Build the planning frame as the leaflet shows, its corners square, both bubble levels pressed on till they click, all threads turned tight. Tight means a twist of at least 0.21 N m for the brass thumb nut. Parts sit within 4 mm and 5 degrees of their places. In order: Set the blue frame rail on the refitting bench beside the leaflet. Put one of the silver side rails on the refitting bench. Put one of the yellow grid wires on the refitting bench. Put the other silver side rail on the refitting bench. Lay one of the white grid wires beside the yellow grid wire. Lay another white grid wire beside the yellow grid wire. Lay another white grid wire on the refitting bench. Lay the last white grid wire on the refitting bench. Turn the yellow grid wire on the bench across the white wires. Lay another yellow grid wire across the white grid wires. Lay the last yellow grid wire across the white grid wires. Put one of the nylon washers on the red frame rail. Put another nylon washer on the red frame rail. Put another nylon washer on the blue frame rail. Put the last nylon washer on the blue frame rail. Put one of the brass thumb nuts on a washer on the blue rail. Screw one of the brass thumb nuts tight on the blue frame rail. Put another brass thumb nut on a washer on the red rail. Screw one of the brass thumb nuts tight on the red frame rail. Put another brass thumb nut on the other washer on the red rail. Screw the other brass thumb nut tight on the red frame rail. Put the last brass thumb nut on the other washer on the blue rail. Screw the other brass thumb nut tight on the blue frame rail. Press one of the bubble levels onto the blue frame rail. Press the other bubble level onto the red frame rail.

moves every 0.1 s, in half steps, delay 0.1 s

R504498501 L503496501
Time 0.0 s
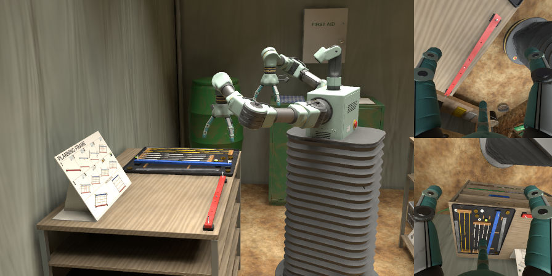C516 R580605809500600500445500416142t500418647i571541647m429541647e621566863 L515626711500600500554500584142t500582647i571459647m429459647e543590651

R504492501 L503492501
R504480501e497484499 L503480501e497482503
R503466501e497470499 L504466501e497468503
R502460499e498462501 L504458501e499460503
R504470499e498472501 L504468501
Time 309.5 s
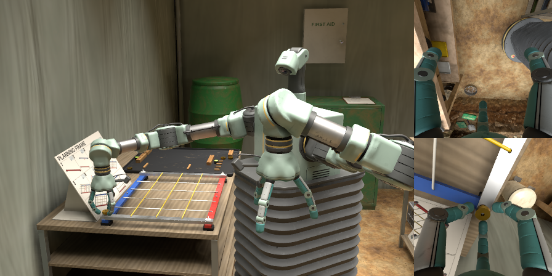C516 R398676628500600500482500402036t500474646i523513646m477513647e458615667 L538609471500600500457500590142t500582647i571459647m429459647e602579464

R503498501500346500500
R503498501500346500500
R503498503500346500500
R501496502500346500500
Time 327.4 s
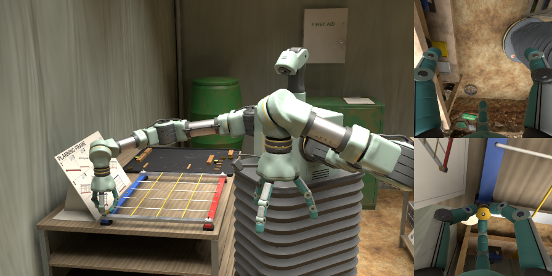C516 R398677628500600499576500435021t500482646i517510646m485508645e457610667 L537610471500600500457500590142t500582647i571459647m429459647e602579463

R504496507500660500500
R504496507499660498500
R504496505499662498500
R506496504499662498500
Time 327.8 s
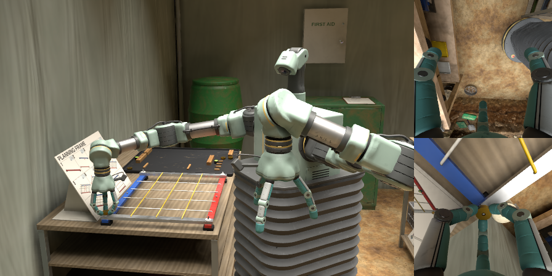C516 R398677628500600500497500400020t500482646i517510646m485508645e458613667 L537610471500600500457500590142t500582647i571459647m429459647e602579464

R505496503500662500500
R505496503500660500500
R505496503500652500500i482489489m515492491
R504496501500612500500
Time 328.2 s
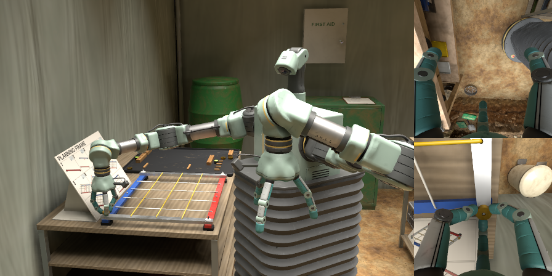C516 R398677629500600500427500432020t500482646i517510646m486508645e458615667 L537609471500600500457500590142t500582647i571459647m429459647e602579464

hold
R504496501500524500500
hold
hold
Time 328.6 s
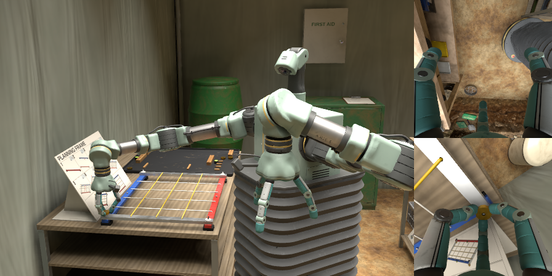C516 R398677629500600500403500474020t500482646i518510646m486508645e458617666 L537609471500600500457500590142t500582647i571459647m429459647e602579464

hold
R504496499
hold
R503496497
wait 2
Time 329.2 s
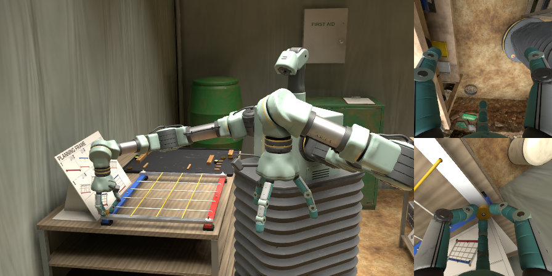C516 R398677629500600500403500474020t500482646i517510646m485508645e458617666 L537609471500600500457500590142t500582647i571459647m429459647e602579464

R502494499t500510496i486492493m512495494
Rt500503499i495497498m504498498
R503492501t500499500i501500500m499500500
R503492503500492500500t500498500i502501500m498501500
R501492504500454500500t500497500i503502500m498502500
R501494504500410500500t500497500i503502500m497502500
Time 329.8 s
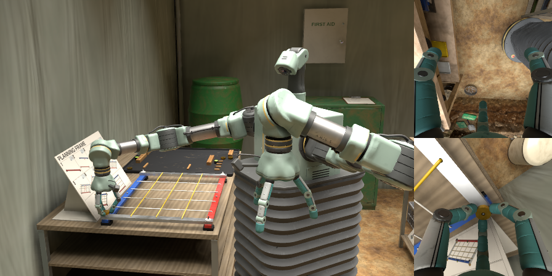C516 R398677628500600500404500474025t500480646i519511646m483509646e458616666 L538609471500600500457500590142t500582647i571459647m429459647e602579464

R501498504500374500500t500496500i503502500m496503500e498492494
R501498502500358500500t500496500m496503500
R503498501500352500500
R503498501500350500500
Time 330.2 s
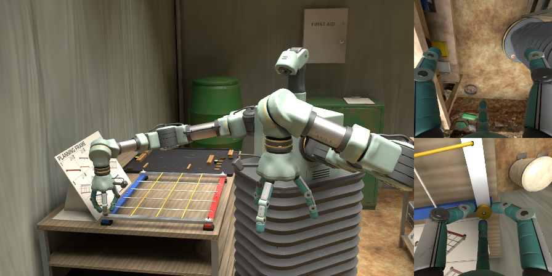C516 R398677629500600500433500426033t500475646i522513646m479512646e458615667 L538610471500600500457500590142t500582647i571459647m429459647e602579463

R503498501500350500500m499500501
R502498499500350500500m499500501
R502496499500350500500
R503498501500350500500
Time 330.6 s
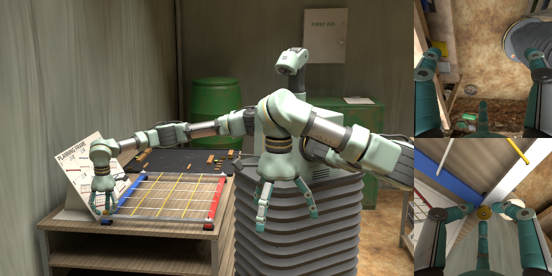C516 R398677628500600500510500401036t500474646i522513646m477513647e458612667 L538610471500600500457500590142t500582647i571459647m429459647e602579463

R503496501500350500500
R504498501500350500500
R504498501500352500500
R503498501500352500500
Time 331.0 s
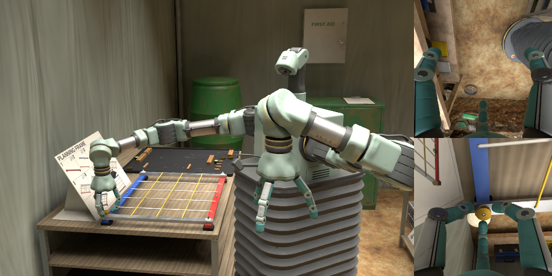C516 R398677628500600500580500441036t500474646i522513646m477513647e457609667 L538609471500600500457500590142t500582647i571459647m429459647e602579463

R503498503500352500500
R503498501500350500500
R504498501500350500500
R505498503500350500500
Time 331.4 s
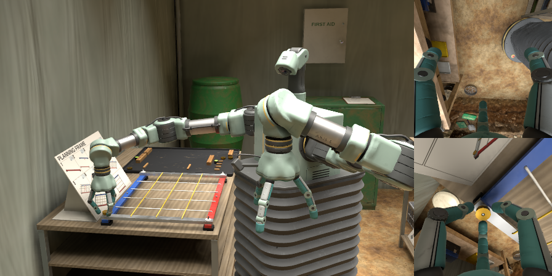C516 R398677628500600500598500519036t500474646i522513646m477513647e457607667 L538609471500600500457500590142t500582647i571459647m429459647e602579464

R503498503500350500500
R503498503499350498500
R503498503499350498500
R503498503500350500500
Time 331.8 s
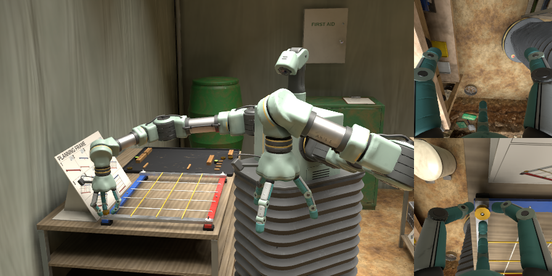C516 R399677628500600500543500590036t500474646i522513646m477513647e457604667 L538609471500600500457500590142t500582647i571459647m429459647e602579464

R503496503500350500500
R503498503500350500500t500504500i497498501m504498500
R501498504500352500500t500511500i491495501m510494500
R501498504500352500500t500507498i492495497m510495496
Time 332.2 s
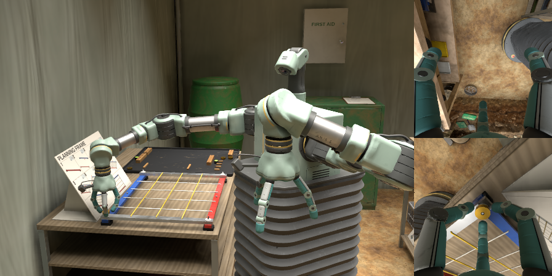C516 R399677629500600501462500592032t500476646i521512647m479512647e456603667 L538610471500600500457500590142t500582647i571459647m429459647e602579464

R501498502500350500500t500501500i497498499m503499499
R501498504500358500500t500504499i495496498m503498499
R503496503500396500500t500516493i482488490m516491492
R503496503500448500500t500525486i470481479m527484481
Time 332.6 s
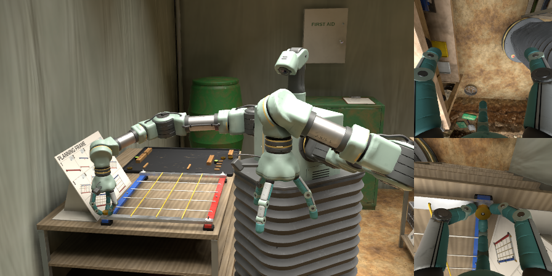C516 R398677629500600501410500545024t500479647i517511647m484509646e456601667 L537610471500600500457500590142t500582647i571459647m429459647e602579464

R503498503500524500500t500529483i466479473m531481476
R503496503500584500500i467478473e499514492
R505496503500626500500m529481477
R504496501498642501500t500523488i473482481m522484484
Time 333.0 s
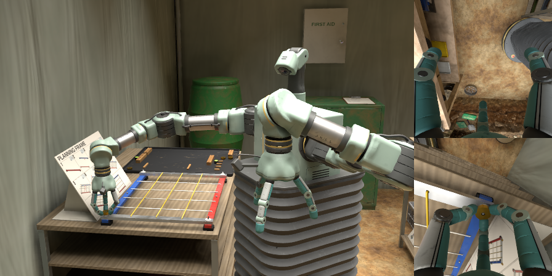C516 R398677629500600501408500538019t500481646i516510646m488509645e456601667 L538610471500600500457500590142t500582647i571459647m429459647e602579464

R504496501498648501500t500520490i475484484m519485487
R502496499500648500500
R502496499500648500500
R502496499500648500500t500521489
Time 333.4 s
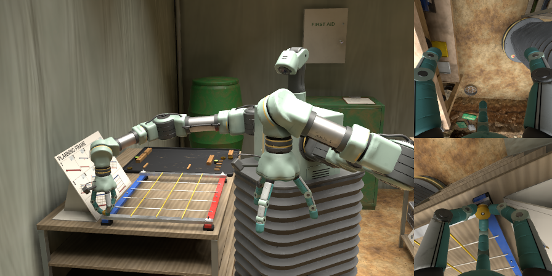C516 R399677629500600500463500593020t500481646i516510646m487509645e457604667 L538609471500600500457500590142t500582647i571459647m429459647e602579463

R502496499500648500500t500522488i474484482m521484484
R500496500500648500500t500521489i476484484m520485486
R501496502500650500500t500522488i475483482m521484484
R501498502500650500500t500525486i472481479m524482481
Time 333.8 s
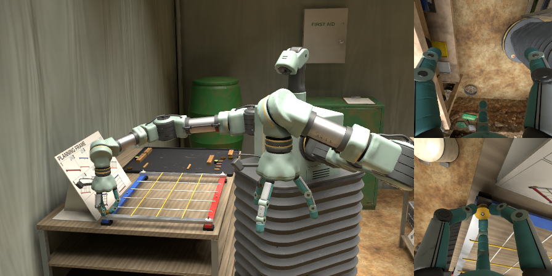C516 R399677628501600500552500586020t500481646i515510646m487508646e457605667 L538610471500600500457500590142t500582647i571459647m429459647e602579463

R501496502501650502500t500527484i470480476m527481478
R499496503500648500500t500529483i468479474m529480476
R499496503500648500500
R499496504500642500500m528480477
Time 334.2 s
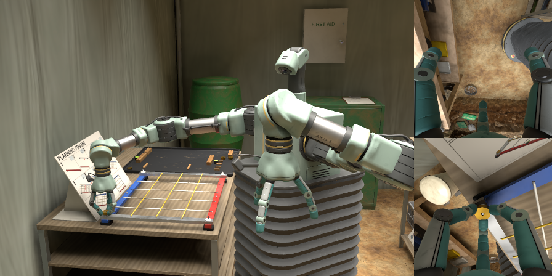C516 R399677628500600500595500530019t500481646i515510646m487508645e457607667 L538610471500600500457500590142t500582647i571459647m429459647e602579463

R501496504500604500500
hold
R502496506500522500500
Ri469478475
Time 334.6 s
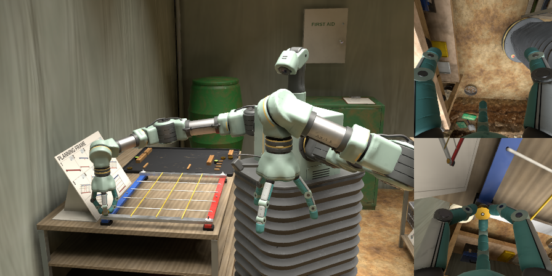C516 R398677628500600499594500467019t500481646i515510646m486508645e457608667 L538610471500600500457500590142t500582647i571459647m429459647e602579463

hold
hold
R501496504500544500500e498514488
R501496504500588500500
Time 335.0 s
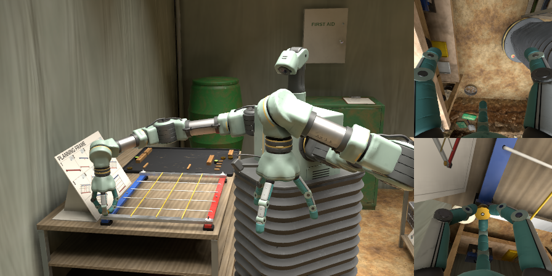C516 R398677628500600499593500464019t500481646i515510646m486508645e457608667 L538610471500600500457500590142t500582647i571459647m429459647e602579463

R501496504500626500500
R501496504500632500500
R501496504500598500500
R501496504500556500500i470478475m527479477
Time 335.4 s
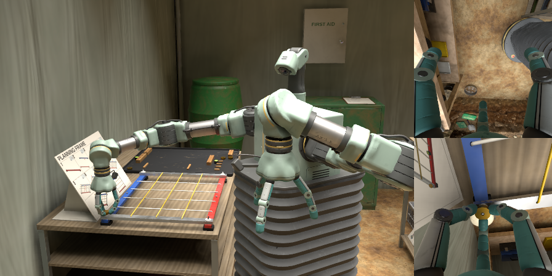C516 R398677628500600499561500421019t500481646i515510646m487508645e457611667 L538610471500600500457500590142t500582647i571459647m429459647e602579464

hold
hold
hold
hold
